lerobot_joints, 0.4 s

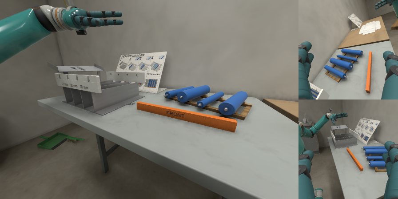R joints 37 41 50 139 125 -82 73, 329 -207 1064, 26 96 -7, 97 -26 4, 126, tips 0 -75 146, 12 74 147, -12 74 147. L joints 14 64 53 106 142 -76 17, 409 371 1064, 42 -90 -7, -84 -36 -42, 126, tips 0 75 145, 12 -74 147, -12 -74 147. Torso joints 352. Base. Head 34 17. Camera 168 53 917, 79 54 -30, 56 -83 0
{"right_j1.pos": 37.2, "right_j2.pos": 41.3, "right_j3.pos": 50.5, "right_j4.pos": 139.0, "right_j5.pos": 124.6, "right_j6.pos": -81.8, "right_j7.pos": 73.4, "right_grip.pos": 100, "right_thumb_x.pos": 0.0, "right_thumb_y.pos": -74.9, "right_thumb_z.pos": 145.6, "right_index_x.pos": 11.5, "right_index_y.pos": 73.6, "right_index_z.pos": 146.7, "right_middle_x.pos": -11.5, "right_middle_y.pos": 73.6, "right_middle_z.pos": 146.7, "left_j1.pos": 14.2, "left_j2.pos": 63.6, "left_j3.pos": 53.1, "left_j4.pos": 106.4, "left_j5.pos": 141.6, "left_j6.pos": -76.2, "left_j7.pos": 16.6, "left_grip.pos": 100, "left_thumb_x.pos": 0.0, "left_thumb_y.pos": 75.2, "left_thumb_z.pos": 145.4, "left_index_x.pos": 11.5, "left_index_y.pos": -74.1, "left_index_z.pos": 146.5, "left_middle_x.pos": -11.5, "left_middle_y.pos": -74.1, "left_middle_z.pos": 146.5, "t1.pos": 351.7, "forward.pos": 0.0, "left.pos": 0.0, "turn_left.pos": 0.0, "pan.pos": 34.3, "tilt.pos": 17.5}

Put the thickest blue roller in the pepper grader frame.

{"right_j1.pos": 37.2, "right_j2.pos": 41.3, "right_j3.pos": 50.4, "right_j4.pos": 138.9, "right_j5.pos": 124.6, "right_j6.pos": -81.8, "right_j7.pos": 73.3, "right_grip.pos": 100, "right_thumb_x.pos": 0.0, "right_thumb_y.pos": -74.9, "right_thumb_z.pos": 145.6, "right_index_x.pos": 11.5, "right_index_y.pos": 73.6, "right_index_z.pos": 146.8, "right_middle_x.pos": -11.5, "right_middle_y.pos": 73.6, "right_middle_z.pos": 146.8, "left_j1.pos": 16.0, "left_j2.pos": 64.2, "left_j3.pos": 50.3, "left_j4.pos": 106.6, "left_j5.pos": 140.5, "left_j6.pos": -76.0, "left_j7.pos": 18.8, "left_grip.pos": 100, "left_thumb_x.pos": 0.0, "left_thumb_y.pos": 75.2, "left_thumb_z.pos": 145.4, "left_index_x.pos": 11.5, "left_index_y.pos": -74.1, "left_index_z.pos": 146.5, "left_middle_x.pos": -11.5, "left_middle_y.pos": -74.1, "left_middle_z.pos": 146.5, "t1.pos": 351.8, "forward.pos": 0.0, "left.pos": 0.1, "turn_left.pos": 0.0, "pan.pos": 34.2, "tilt.pos": 17.5}
